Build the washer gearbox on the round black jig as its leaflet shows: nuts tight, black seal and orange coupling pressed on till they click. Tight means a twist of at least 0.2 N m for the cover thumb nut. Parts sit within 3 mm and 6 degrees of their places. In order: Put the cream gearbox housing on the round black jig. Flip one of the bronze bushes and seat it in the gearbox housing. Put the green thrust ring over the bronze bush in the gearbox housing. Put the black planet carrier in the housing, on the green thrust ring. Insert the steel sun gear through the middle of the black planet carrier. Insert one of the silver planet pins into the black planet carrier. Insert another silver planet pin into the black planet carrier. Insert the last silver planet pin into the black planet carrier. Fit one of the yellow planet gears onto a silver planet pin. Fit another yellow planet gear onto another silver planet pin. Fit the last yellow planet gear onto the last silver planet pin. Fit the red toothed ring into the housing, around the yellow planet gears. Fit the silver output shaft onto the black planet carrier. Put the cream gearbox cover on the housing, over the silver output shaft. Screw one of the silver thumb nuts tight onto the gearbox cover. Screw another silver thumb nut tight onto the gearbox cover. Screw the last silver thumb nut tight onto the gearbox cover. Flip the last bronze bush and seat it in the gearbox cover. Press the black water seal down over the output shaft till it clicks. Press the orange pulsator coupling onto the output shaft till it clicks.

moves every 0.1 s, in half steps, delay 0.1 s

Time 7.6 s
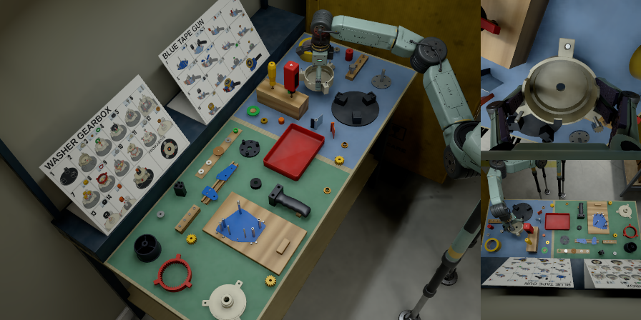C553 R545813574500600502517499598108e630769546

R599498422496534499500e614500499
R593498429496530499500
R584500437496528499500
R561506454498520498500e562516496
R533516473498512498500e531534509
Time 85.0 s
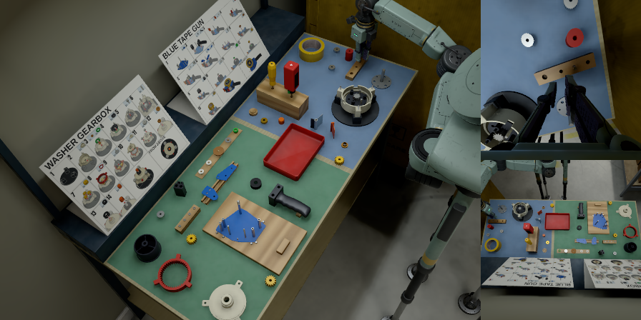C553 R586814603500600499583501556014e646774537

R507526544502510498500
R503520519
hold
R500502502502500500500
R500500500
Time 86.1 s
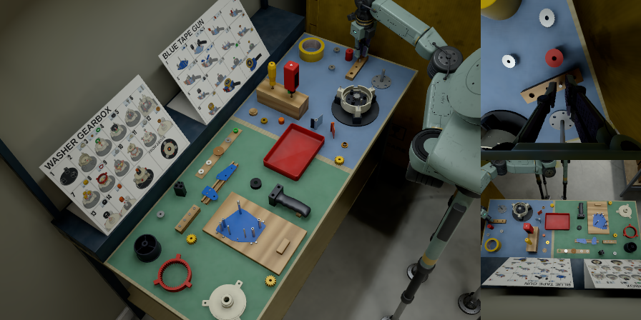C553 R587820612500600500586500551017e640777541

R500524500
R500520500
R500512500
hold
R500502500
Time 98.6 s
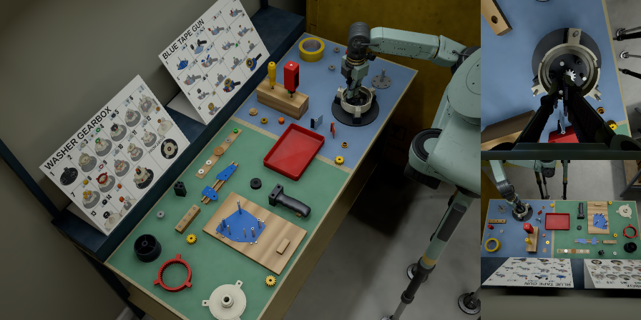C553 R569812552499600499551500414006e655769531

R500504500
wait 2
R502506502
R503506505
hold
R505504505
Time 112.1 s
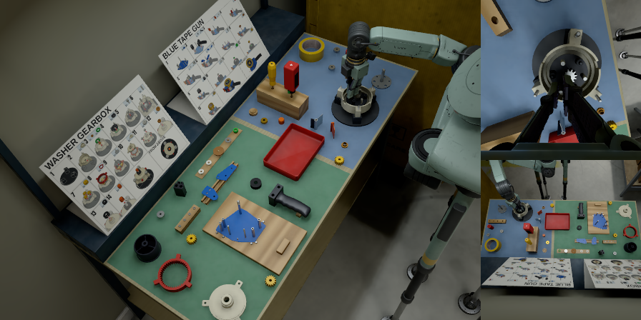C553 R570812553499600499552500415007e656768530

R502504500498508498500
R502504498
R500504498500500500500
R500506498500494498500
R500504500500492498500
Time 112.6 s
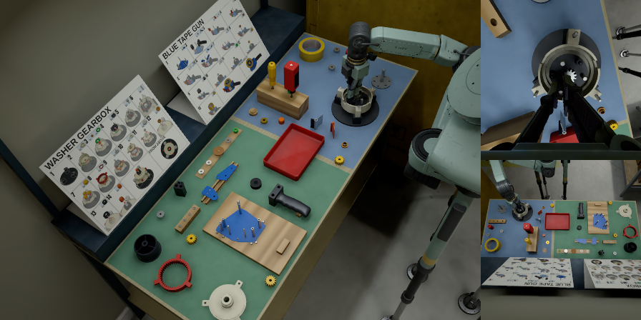C553 R570812552499600499550500413007e656768530

R500504500498498500500
R500504498498502500500
hold
hold
R500504500
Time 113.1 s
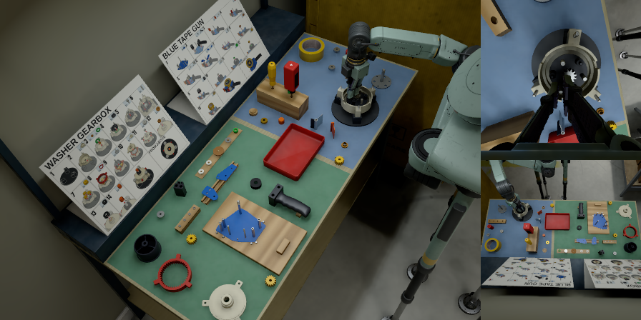C553 R570812552499600499551499414007e656768530

R500500500500500500500
hold
R500498500
hold
R498498500
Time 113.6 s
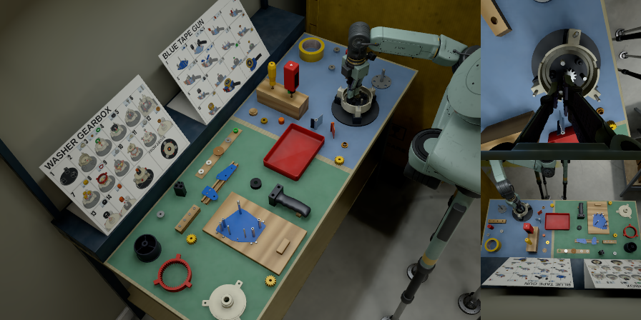C553 R570812552500600499551499414007e656768530

hold
hold
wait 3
R502500500497500504500
R502500500496500510500
R504500501494500511500
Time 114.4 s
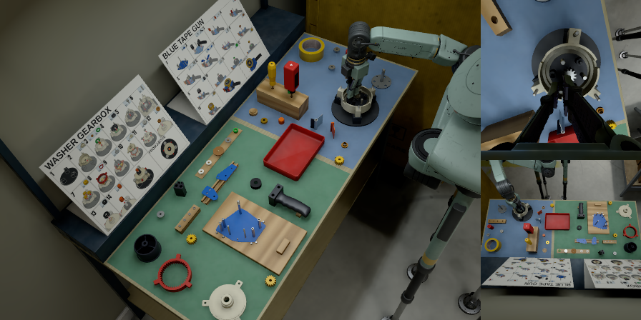C553 R570812552499600498551499414007e656768530

R504500501494500511500
R502500502494500511500
R502500500494500509500
R502500500
hold
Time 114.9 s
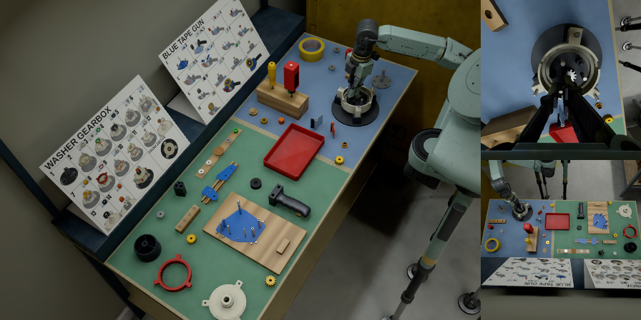C553 R570812552489599493551500414007e660773529

hold
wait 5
R500502500502500502500
R500504500504500503500
R500506500
R500510500500500500500
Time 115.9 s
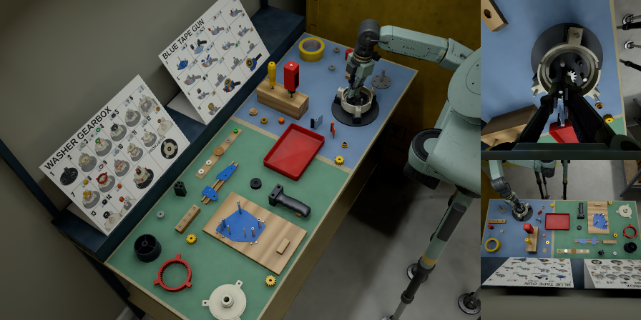C553 R570812552487599494551501414007e661774529

R500512500496500499500
R500512500
R500500500500500500500
hold
R500502500
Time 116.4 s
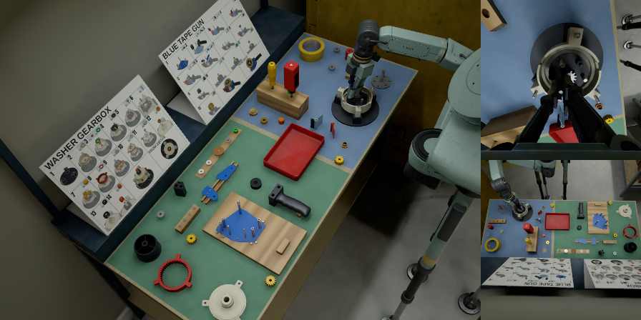C553 R570813552488599493551500414007e661774529

hold
hold
hold
R498502500502500500500
hold
hold
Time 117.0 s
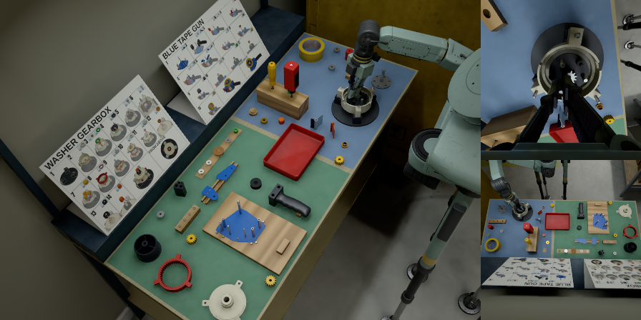C553 R570813553487599494551501414007e661774529

R498502500
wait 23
R498502500
R496502499
hold
hold
hold
hold
hold
hold
hold
R500500500
hold
hold
hold
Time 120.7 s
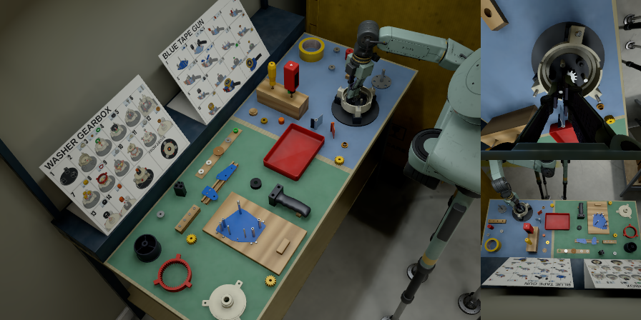C553 R570813552487599494551502414007e661774529

hold
hold
hold
hold
hold
R502500500
hold
R502500500
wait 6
R500500500500500500510
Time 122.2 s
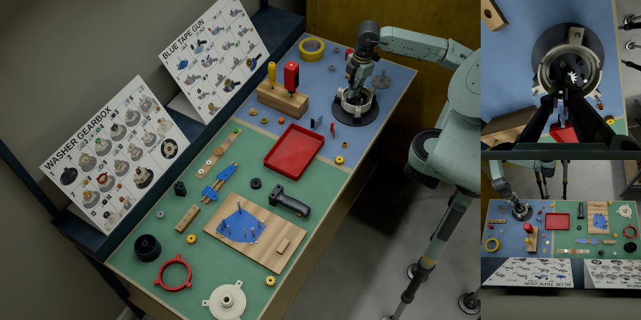C553 R570813553487599494551502414007e661774529

R500500500500500500507
hold
hold
R500494500
R500480500
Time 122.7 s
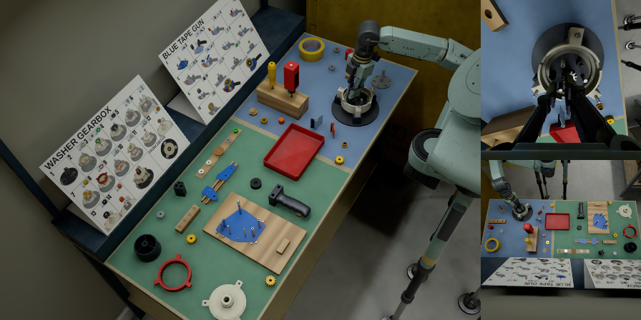C553 R570812553487599494551502414014e661774529

R500476500
hold
hold
R498500500
hold
R497494491500494500534
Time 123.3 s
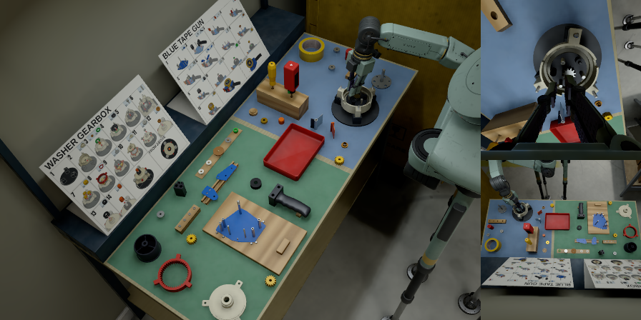C553 R570809553487599494551502414014e661772529

R494486475500480498500
R488482453503464496500
R481482434503448496500
R476488417503436496500
R473500410503430496500
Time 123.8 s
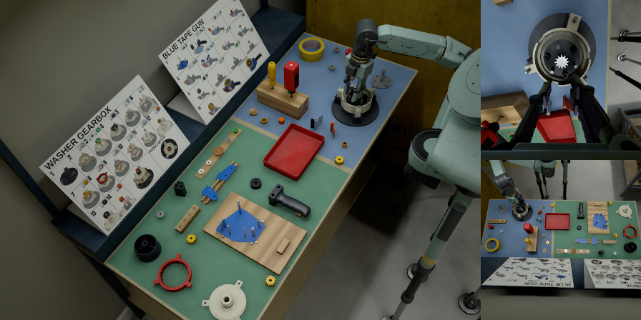C553 R568805543491599493571502430038e658771530

R474514406505426497500e458516529
R473526408505428497500e454522533
R473532408504428499500
R472534406504426499500
R473534408504428499500
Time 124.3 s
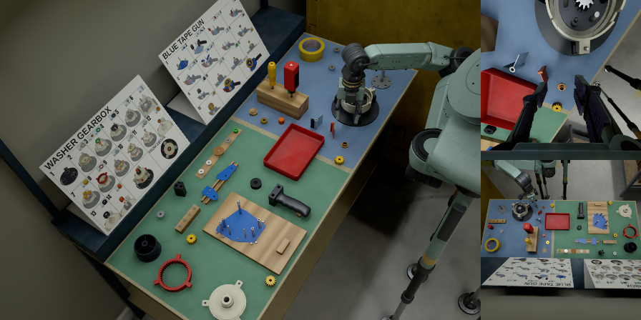C553 R561810518498600495599501489048e647774537

R473534408504430501500
R475534412504432501500
R477532423504438501500e421512521
R483528444502456502500e440518516
R489528468500474502500
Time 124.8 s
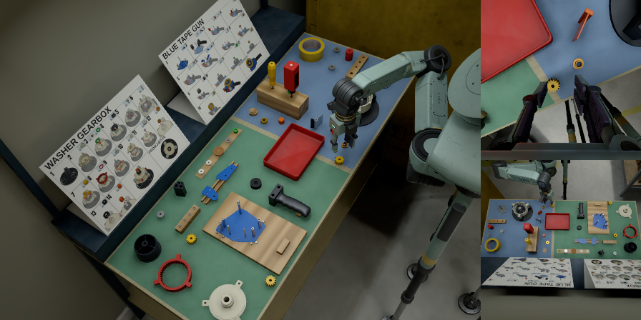C553 R554819495501600500586499551048e627777544

R496522487
R499510496500498500500
hold
hold
hold
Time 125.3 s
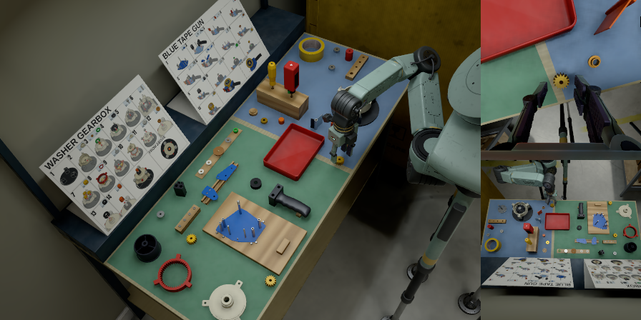C553 R552823491500600500579500561048e622779545

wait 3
R500512502
R499524504
R499526504
R500520502
R500510500
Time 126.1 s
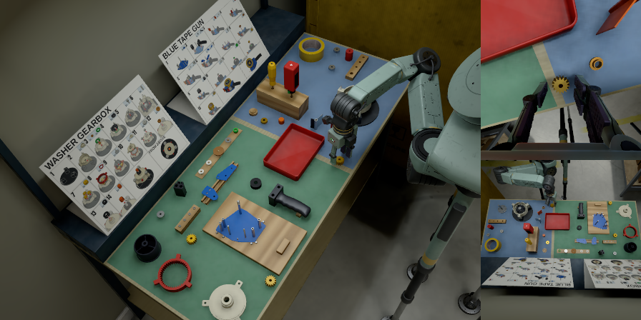C553 R552827491500600500580500561048e623781546

hold
hold
R500500500500500500475
hold
hold
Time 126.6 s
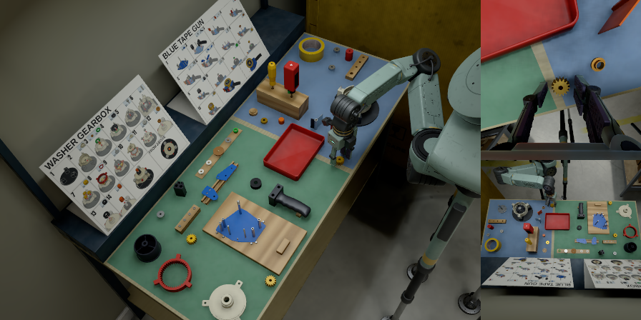C553 R552828491500600500580500561045e623781546

hold
hold
hold
hold
hold
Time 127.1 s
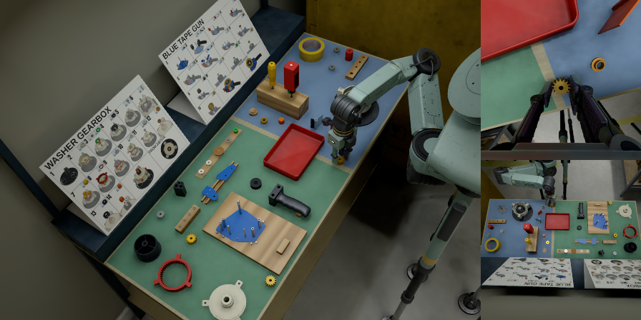C553 R552828491500600500580500561031e623781546

R500496502500500500490
R504480511500498500500
R510462524500496500500
R519446544500490500500e553474485
R526438563500486500500e578456471
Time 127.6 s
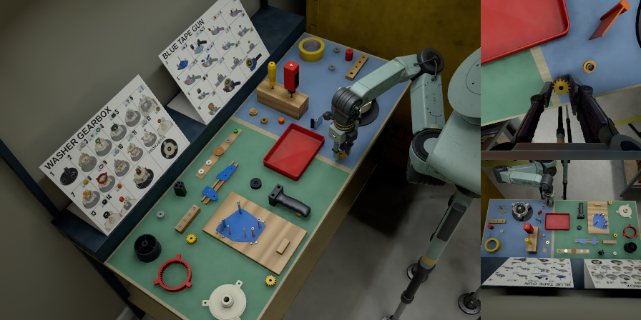C553 R554823495500600500578500562030e625781545

R532436583500482500500e585466468
R539442594500480500500e583474464
R540452598500478498500e573480466
R542458601502478498500e560484468
R542466607502478500500e557482465
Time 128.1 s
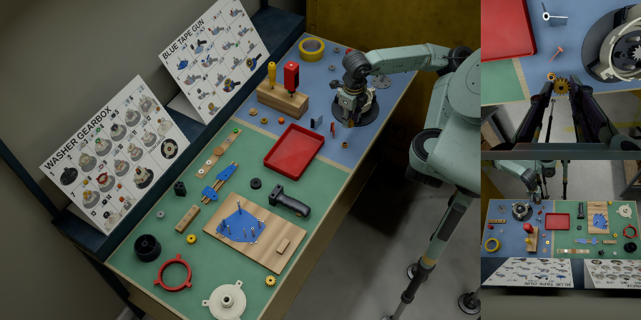C553 R563807518500600499565501576030e646773537

R543476605502478500500e543490473
R544486609502476498500e537490474
R544496611502476498500e527498482
R540504600502478498500e520504489
R533508581502482500500e517494487
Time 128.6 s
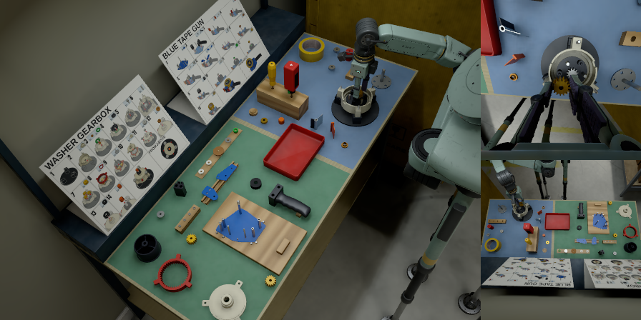C553 R575802547500600499548501588030e658771530

R521516554502488500500e512494490
R510520526502494498500
R503516509
hold
hold
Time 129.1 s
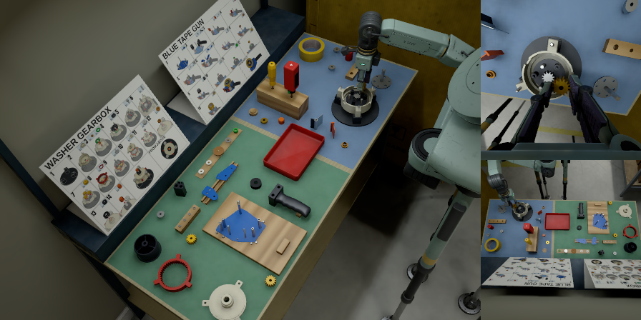C553 R579806557501600500541500591030e660771529

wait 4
R498502500
R498506500
R498510500
R498510500500500502500
R498510500
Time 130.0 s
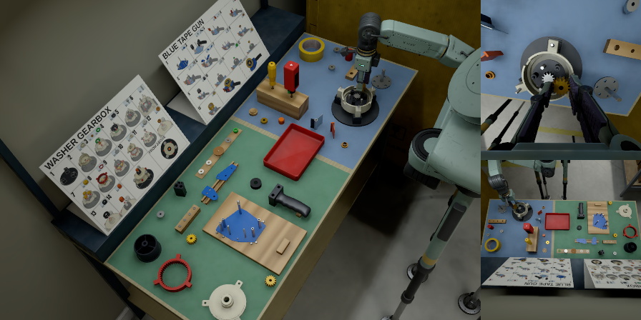C553 R578807557501600500541500591030e660771529

R500510500
R500510500
R500510500
R500512500
R500512500
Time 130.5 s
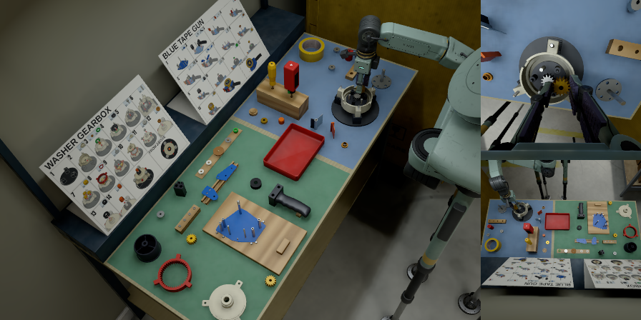C553 R578810557500600500541500591030e661773529

R500510500
R500510500
R500508500
hold
R500502500
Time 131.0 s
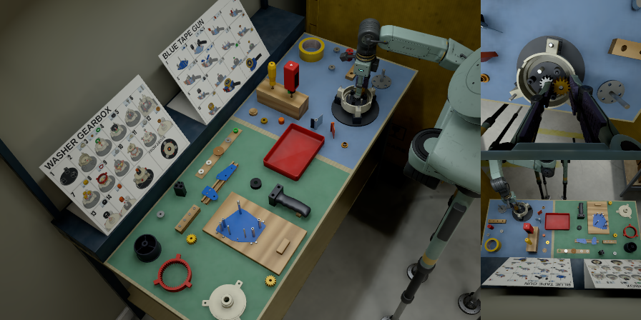C553 R578812557500600500541500591030e661774529

hold
hold
R500500500500500500510
R500500500500500500508
hold
hold
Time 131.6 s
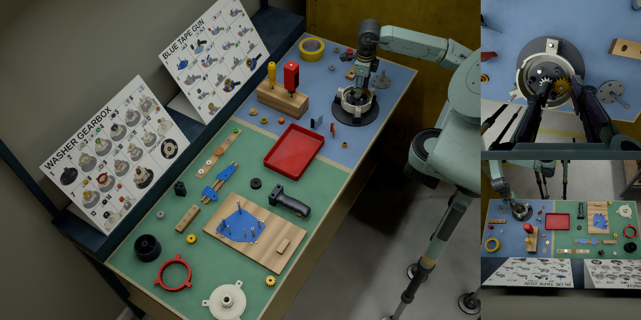C553 R578813557500600500541500591039e661774529

R500492498
R501480494
R505468485
R509462473
R511466469
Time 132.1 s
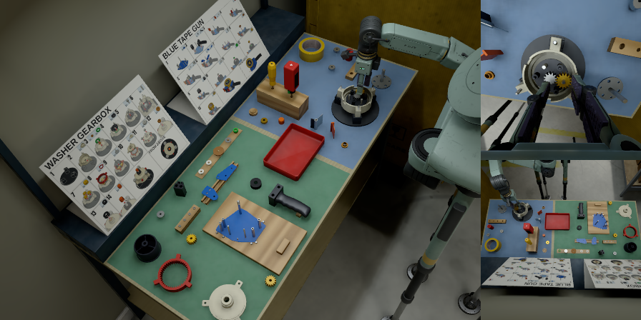C553 R579808554500600500541500591038e662773528

R510480475
R507492483
hold
hold
R498500500
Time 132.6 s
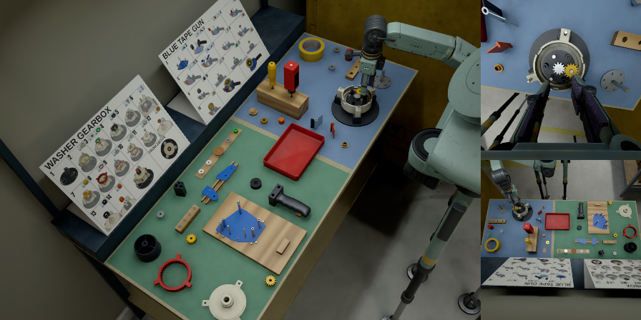C553 R581804550500600500541500591038e664770526

hold
hold
hold
B503504500
B508511500
B513520501
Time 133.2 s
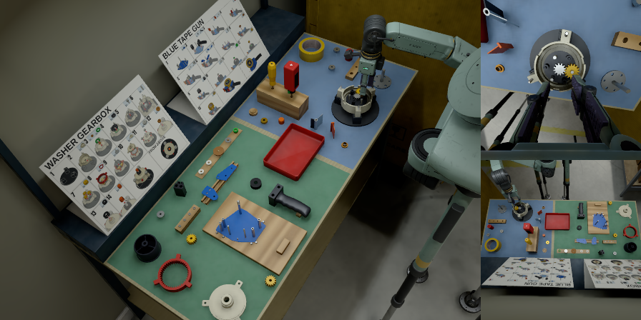C553 R580804549500600500541500591038e663770526

B517527501
B521533501
R500500500 B524537501
B525538501
B525538501
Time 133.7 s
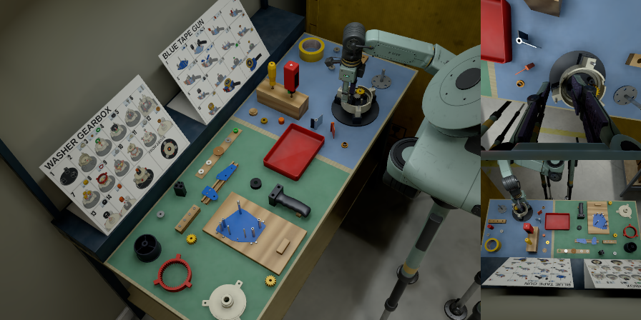C553 R561804541500600500541500591038e646770519

B524536500
B522533500
B518528501
B513521501
B508512500
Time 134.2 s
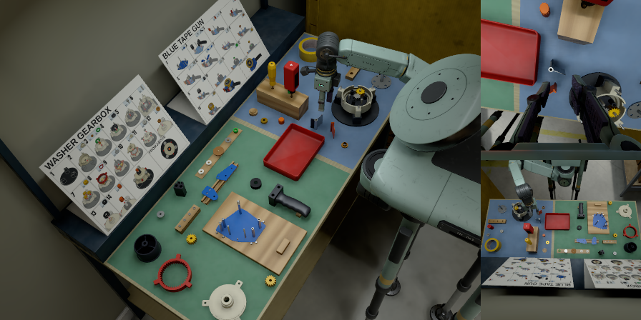C553 R541804533500600500541500591038e625770511

hold
hold
hold
hold
hold
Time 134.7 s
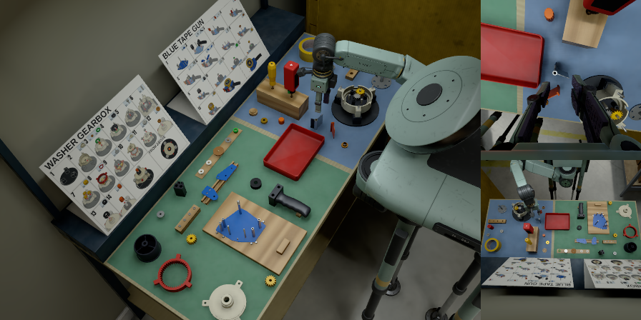C553 R539804533500600500541500591038e622770509

R484500485
R463498465500502500500
R441496443
R429496431500504500500e447480523
R417494419500504500500e429490536
